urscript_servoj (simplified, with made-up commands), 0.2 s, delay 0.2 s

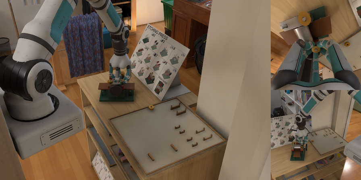R joints -26 46 95 0 39 136, 568 248 122, 0 0 -100, -36 -93 0, 21, tips 0 -18 146, 18 -6 146, 12 15 146, -11 15 146, -18 -6 146. Torso joints 742. Base. Camera -127 -704 842, 53 64 -55, 77 -64 -1
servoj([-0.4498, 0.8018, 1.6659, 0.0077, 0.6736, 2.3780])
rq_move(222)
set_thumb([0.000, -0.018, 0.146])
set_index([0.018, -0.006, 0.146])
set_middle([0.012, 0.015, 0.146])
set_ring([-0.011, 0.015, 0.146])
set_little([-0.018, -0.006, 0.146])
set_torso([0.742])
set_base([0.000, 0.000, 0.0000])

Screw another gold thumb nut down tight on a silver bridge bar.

servoj([-0.4527, 0.8031, 1.6637, -0.0033, 0.6756, 2.9368])
rq_move(245)
set_thumb([0.000, -0.009, 0.142])
set_index([0.007, -0.004, 0.141])
set_middle([0.004, 0.007, 0.141])
set_ring([-0.004, 0.005, 0.141])
set_little([-0.007, 0.000, 0.140])
set_base([0.000, 0.000, -0.0001])
